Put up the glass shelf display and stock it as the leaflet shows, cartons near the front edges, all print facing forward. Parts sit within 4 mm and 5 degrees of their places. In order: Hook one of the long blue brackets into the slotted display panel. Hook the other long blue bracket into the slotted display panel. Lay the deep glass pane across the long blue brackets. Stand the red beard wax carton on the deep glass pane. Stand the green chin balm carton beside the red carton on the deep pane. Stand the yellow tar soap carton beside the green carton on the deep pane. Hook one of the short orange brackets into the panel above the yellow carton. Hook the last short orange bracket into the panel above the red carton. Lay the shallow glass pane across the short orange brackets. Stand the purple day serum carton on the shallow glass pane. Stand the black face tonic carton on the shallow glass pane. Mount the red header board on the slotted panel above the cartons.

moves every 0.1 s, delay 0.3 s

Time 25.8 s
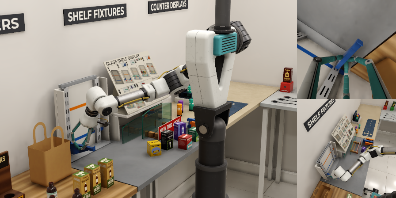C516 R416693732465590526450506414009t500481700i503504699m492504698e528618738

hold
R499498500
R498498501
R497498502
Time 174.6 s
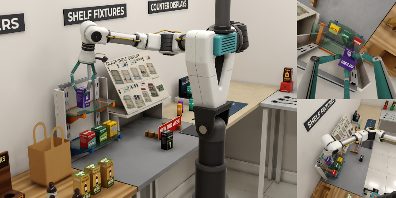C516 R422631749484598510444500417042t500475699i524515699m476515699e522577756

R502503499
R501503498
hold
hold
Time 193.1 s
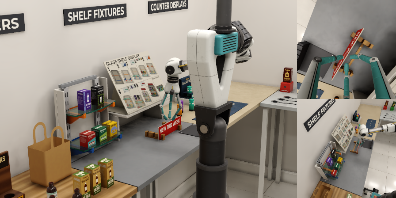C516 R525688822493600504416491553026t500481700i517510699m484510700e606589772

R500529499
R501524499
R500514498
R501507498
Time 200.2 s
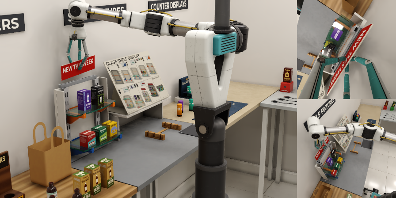C516 R412607769493599512416488553000t500492699i504503699m496503698e506553741

hold
R501500497
R502502496
R503505496e503500503
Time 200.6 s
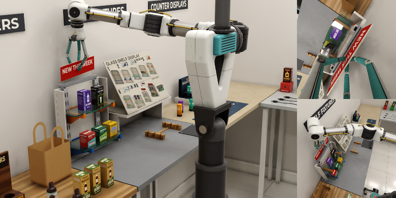C516 R412607769493599513416487553000t500492699i504503699m496503698e506553740

R504506496e505503505
R504505496
R503505497
R501504497
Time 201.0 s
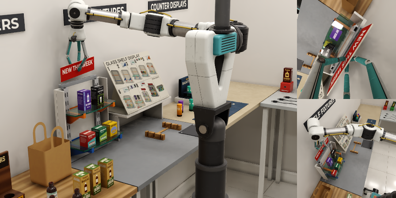C516 R412609769493599513416487553000t500492699i504503699m496503698e507553742

R500503498
R500502498
R501501498
R502501497
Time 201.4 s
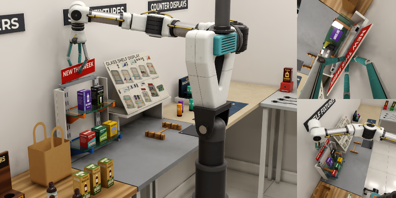C516 R413611769493599513416487553000t500492699i504503699m496503698e508554743

R503501497
R503501497
R501502498
hold
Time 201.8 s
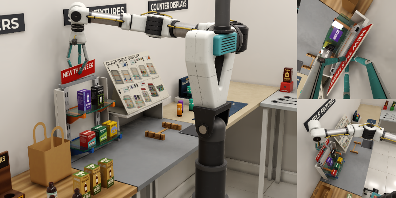C516 R413612769493599513416487553000t500492699i504503699m496503698e508555743

R500501498
hold
hold
hold
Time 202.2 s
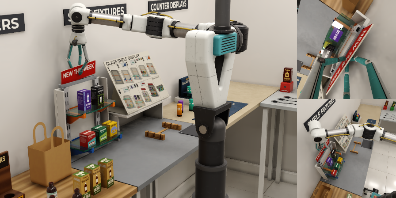C516 R413612769493599513416487553000t500492699i504503699m496503698e508555743

hold
hold
hold
R502499498
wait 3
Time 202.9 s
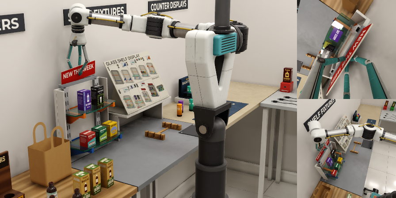C516 R413613768493599513416487553000t500492699i504503699m496503698e508556743

R500500498500500501500
R499501499498500501500
R499503500497500502500
R499504500496500503500
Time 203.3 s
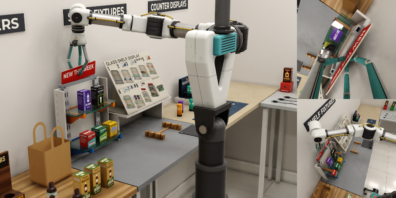C516 R413613768493599513416487553000t500492699i504503699m496503698e508556744

R500506500496500503500
R501506500
R501507499498499502500
R501506498
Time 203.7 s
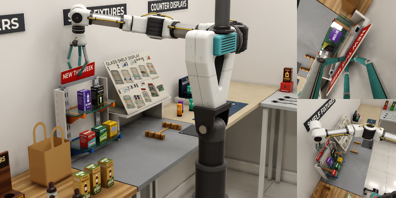C516 R412614769491599510416487553000t500492699i504503699m496503698e509557745

R501504498
hold
hold
R500501499
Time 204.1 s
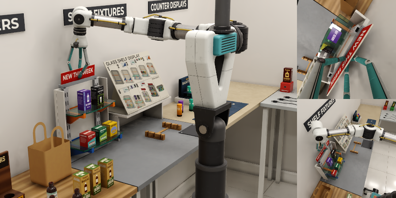C516 R412617769489599507416487553000t500492699i504503699m496503698e511559746

R499501500
hold
hold
hold
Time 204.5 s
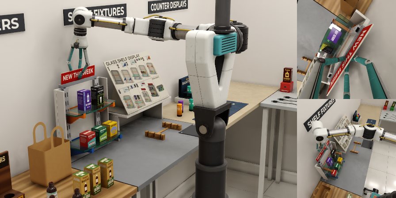C516 R412617769488599507416487553000t500492699i504503699m496503698e510559746

hold
Rt500508497i491494496m510494496
Rt500499500i499500500m500500501
Ri501500500m499500500
